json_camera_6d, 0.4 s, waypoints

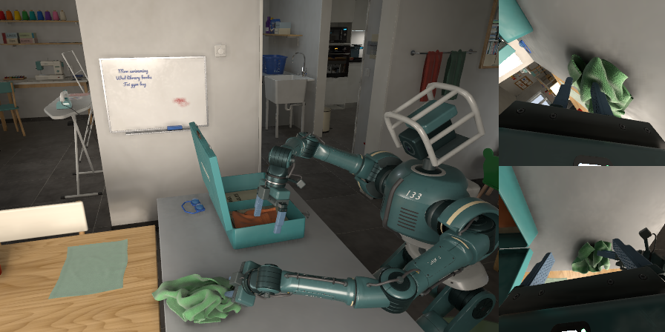R 55 171 1118, -19 95 25, 48 31 -82, 110. L -53 355 1050, -49 35 80, -26 81 -52, 35. Base. Camera 1550, 0 -93 -36
{"right": {"position": [0.055, 0.171, 1.118], "rotation": [0.859, 0.031, 0.511, 0.477, 0.314, -0.821], "gripper": 0.110}, "left": {"position": [-0.053, 0.355, 1.050], "rotation": [0.831, 0.462, 0.309, -0.258, 0.814, -0.521], "gripper": 0.035}, "base": [0.000, 0.000, 0.000]}

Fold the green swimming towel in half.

{"right": {"position": [0.056, 0.171, 1.117], "rotation": [0.859, 0.031, 0.511, 0.477, 0.314, -0.821], "gripper": 0.110}, "left": {"position": [-0.052, 0.355, 1.050], "rotation": [0.832, 0.462, 0.307, -0.258, 0.813, -0.523], "gripper": 0.035}, "base": [0.000, 0.000, 0.000]}
